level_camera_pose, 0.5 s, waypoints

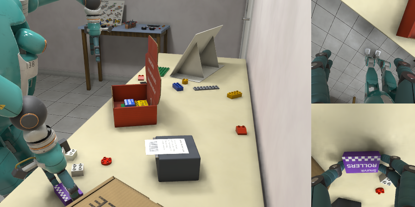R -214 479 560, 18 97 17, -67 0 74, 69, tips 0 -45 145, 12 44 146, -12 38 147. L -270 322 1285, 0 100 -1, 29 -1 -96, 126, tips 0 75 145, 12 -74 147, -12 -74 147. Base. Camera 498, 0 40 92, 100 -1 0
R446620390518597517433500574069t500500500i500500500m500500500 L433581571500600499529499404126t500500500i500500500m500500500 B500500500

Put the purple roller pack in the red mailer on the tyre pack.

R447612390518597516433500574052t500509499i500495500m500486498 Li500501500
